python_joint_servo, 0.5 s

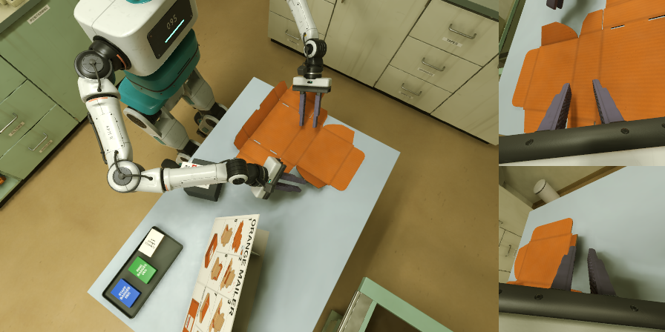R joints 66 44 -75 83 -116 34 62, 693 -180 59, 68 39 -62, -9 -79 -60, 22. L joints 85 36 -103 77 -61 32 -68, 623 64 43, 33 -64 -69, -94 -12 -33, 40. Torso joints 314. Base. Camera 681 -493 955, -18 31 -93, 88 47 -1
right.servo_j([1.149, 0.776, -1.308, 1.445, -2.028, 0.599, 1.084])
right.gripper.move(0.022)
left.servo_j([1.479, 0.623, -1.805, 1.343, -1.065, 0.561, -1.190])
left.gripper.move(0.040)
torso.move(0.314)
base.move(0.000, 0.000, 0.000)

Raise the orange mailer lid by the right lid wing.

right.servo_j([0.932, 0.694, -1.076, 1.222, -1.373, 0.464, 0.457])
left.servo_j([1.259, 0.738, -1.580, 1.209, -0.707, 1.092, -1.613])
torso.move(0.317)
